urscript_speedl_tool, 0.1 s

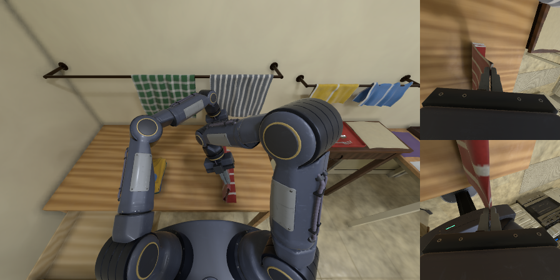R 71 557 259, 36 85 -38, 92 -39 0, 2. L 73 559 563, 38 92 0, 92 -38 0, 2. Base. Head 0 49. Camera 1596, 0 75 66, 100 0 0

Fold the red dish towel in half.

speedl(in_tool([0.016, -0.098, 0.038, -0.01, 0.06, 0.03]), a=5) # right
rq_move(255) # right
speedl(in_tool([0.004, -0.092, 0.038, -0.09, -0.01, -0.01]), a=5) # left
rq_move(251) # left
set_base([0.000, 0.000, 0.00])
set_head([0.00, 0.00])
